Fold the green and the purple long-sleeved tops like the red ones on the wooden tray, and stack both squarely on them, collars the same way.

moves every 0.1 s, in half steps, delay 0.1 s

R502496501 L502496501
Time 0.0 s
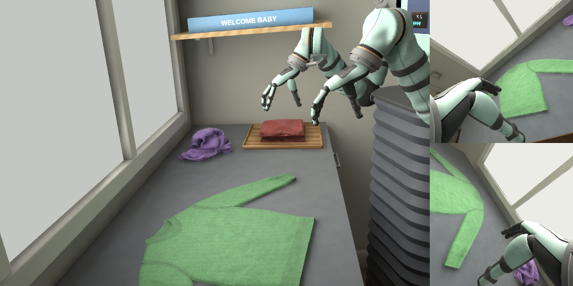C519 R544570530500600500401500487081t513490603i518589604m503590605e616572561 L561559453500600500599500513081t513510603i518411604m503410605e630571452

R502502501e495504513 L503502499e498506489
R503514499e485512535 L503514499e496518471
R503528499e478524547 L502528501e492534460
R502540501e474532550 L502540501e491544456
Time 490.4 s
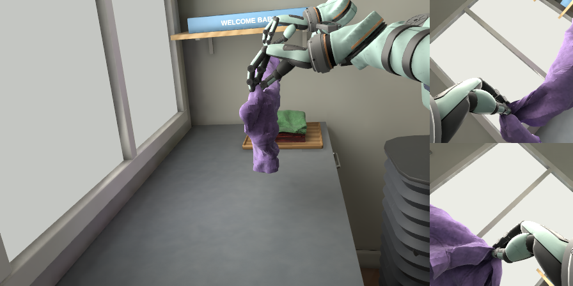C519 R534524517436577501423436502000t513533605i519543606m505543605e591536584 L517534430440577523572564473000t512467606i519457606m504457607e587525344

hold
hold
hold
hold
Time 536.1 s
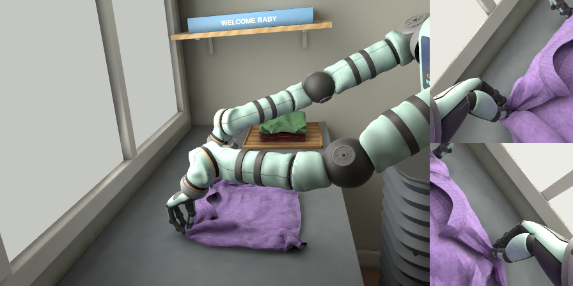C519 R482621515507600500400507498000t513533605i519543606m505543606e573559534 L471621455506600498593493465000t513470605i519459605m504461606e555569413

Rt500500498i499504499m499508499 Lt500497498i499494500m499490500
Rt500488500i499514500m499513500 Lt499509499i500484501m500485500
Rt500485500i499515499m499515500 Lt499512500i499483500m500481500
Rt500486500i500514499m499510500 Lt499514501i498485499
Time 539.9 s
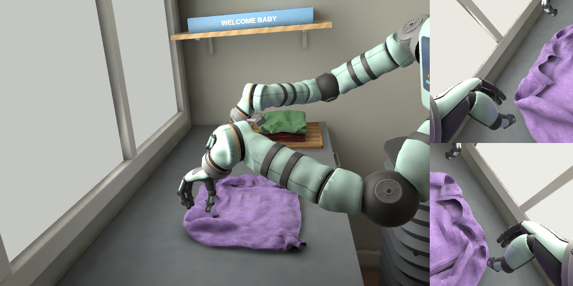C519 R496603521491600499401491487032t513517604i518562605m503562605e586566564 L482603447492600504587509452032t513483604i518438605m503438605e564576391

hold
hold
L500496500
R500498500
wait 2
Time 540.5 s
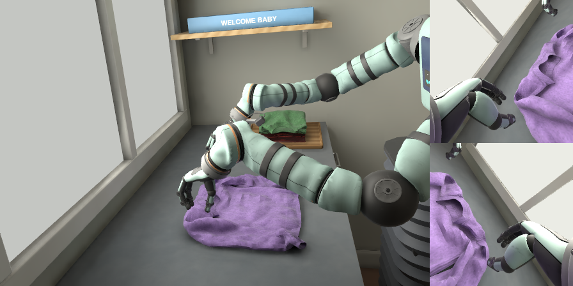C519 R496603521491600499401491487032t513517604i518562605m503562605e586566564 L482603447492600504587509452032t513483604i518438605m503438605e564576391

hold
R500498494499502504500t500498500i500502500m500502500 L504500506503498503500t500502500i500498500m500498500
R499502485498504510500 L507502511505496508500
R498506476499506515500 L508506518506494513500t500502500
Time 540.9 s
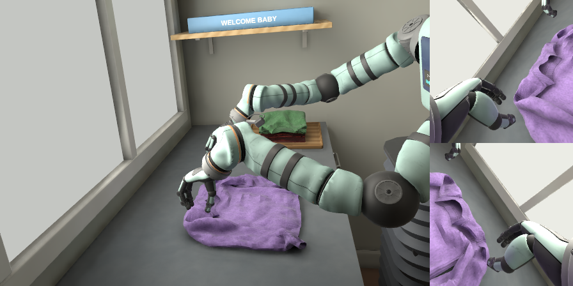C519 R496603520489599499401489489034t513516604i518563605m503563605e586566564 L482603448490599505588511453033t513483604i518437605m503438605e564576391

R499510470499506519500 L512508524509492516500
R498510465498506521500 L512510526510490519500
R498510465498508521500 L512510526509490521500
R496510464498508523500 L511510528507492520500
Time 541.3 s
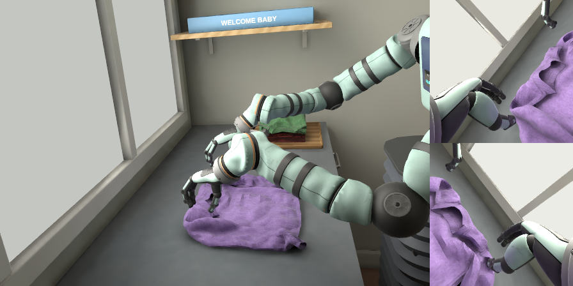C519 R494605513475597499403475494036t513515604i518564605m503564605e588572560 L483606453477597511588525460036t513485604i518436605m503437605e569582393

R496512464498506523500 L513510528507492520500
R496512464500506522500 L513510528509490521500
R498510467500508522500 L512510526507490520500
R499506474500506517500 L509508521505494515500
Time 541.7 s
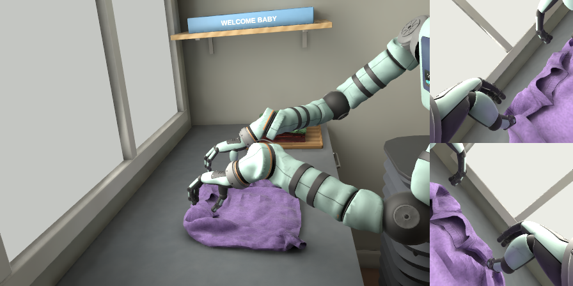C519 R492608505460592500408460499036t513515604i518564605m503564605e590579553 L485608459462591514586540468036t513485604i518436605m503436605e576590397

R498502482500504511500 L507504515505496510500
R499500491500502506500
L504498501
R504498501
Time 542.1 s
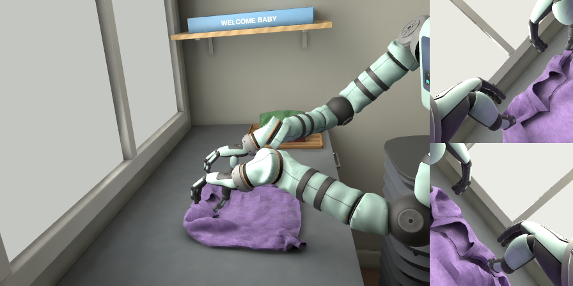C519 R492609502453588501412453502036t513515604i518564605m503564605e592582548 L486610462456588515584547471036t513485604i518436605m503436605e580593401

hold
R502496501t500502500i500498500m500498500 L502496501t500499500i500501500
R496498499500498496500t500504500m500499500 L499498504499502497500t500494499i500504499m500502499
R491500496500496489500t501512498i500494499m500497499 L495500507497506492500t500498500i500502500m500502500
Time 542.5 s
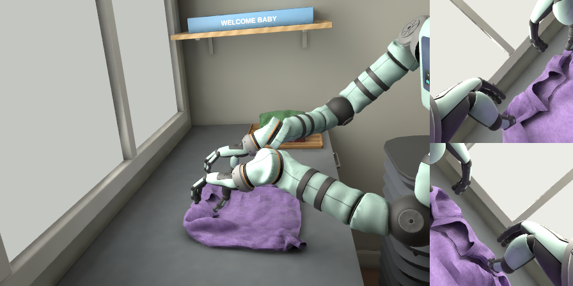C519 R492610502453588500412453501035t513516604i518563605m503563605e592582548 L486610462456589515584546471035t513484604i518437605m503437605e580593401

R485502494501492485500t500502500i500499500m500499500e469468497 L490502509493510485500t500493499i500505499m500503499
R482504491501490481500t500498500 L489506513493512480500t500502500i500499500m500501500
R479508492500490478500i500502501 L489508513493512480500i500499500
R481510493500490478500 L491510514492512482500t500503501m500499501
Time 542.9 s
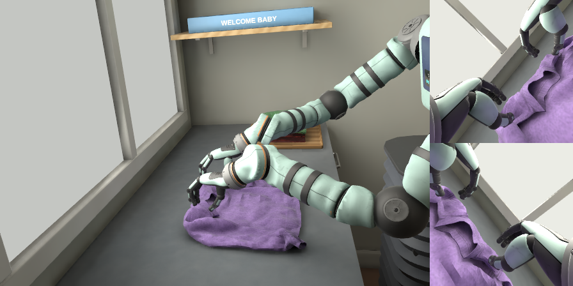C519 R488612500465594498406465496029t513519604i518561605m503562605e586576547 L483612464468594514586535463028t513480604i518440605m503439605e574589401

R486512492502492479500 L493512512491512484500
R488514493503492482500 L492514510491510484500
R491516496502492484500 L495516509491508484500
R493516497501494485500 L495518507492506486500
